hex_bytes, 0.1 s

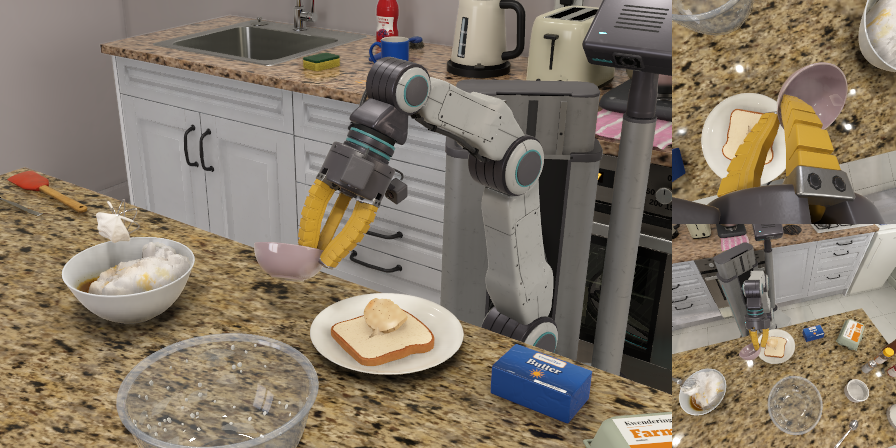R -34 484 962, -44 83 -35, -78 -17 61, 9. Camera 601, -1 41 91, 100 2 0

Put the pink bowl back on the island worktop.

7CA84982F8077BF67EF7A
